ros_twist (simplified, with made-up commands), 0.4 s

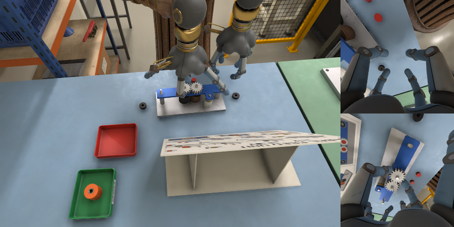R 569 -178 98, 0 0 -100, -87 50 0, 44, tips 0 -32 179, 146 0 157, 0 32 179, -146 0 157. L 499 19 79, -1 0 -100, -99 -14 1, 71, tips 0 46 179, 45 0 179, 0 -45 179, -46 0 179. Base. Camera 991 -313 630, -52 9 -85, 22 97 -3

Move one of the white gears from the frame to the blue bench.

right_twist: {linear: {x: -0.003, y: -0.006, z: 0.095}, angular: {x: 0.00, y: 0.00, z: 0.02}}
right_gripper: {position: 0.026}
right_thumb: {thumb_x: 0.000, thumb_y: 0.021, thumb_z: -0.009}
right_index: {index_x: -0.028, index_y: 0.000, index_z: 0.021}
right_middle: {middle_x: 0.000, middle_y: -0.028, middle_z: -0.013}
right_ring: {ring_x: 0.026, ring_y: 0.000, ring_z: 0.020}
left_twist: {linear: {x: 0.000, y: 0.000, z: 0.000}, angular: {x: 0.00, y: 0.00, z: 0.00}}
left_gripper: {position: 0.072}
left_thumb: {thumb_x: 0.000, thumb_y: 0.000, thumb_z: 0.000}
left_index: {index_x: 0.000, index_y: 0.000, index_z: 0.000}
left_middle: {middle_x: 0.000, middle_y: 0.000, middle_z: 0.000}
left_ring: {ring_x: 0.000, ring_y: 0.000, ring_z: 0.000}
cmd_vel: {linear: {x: 0.000, y: 0.000}, angular: {z: 0.000}}
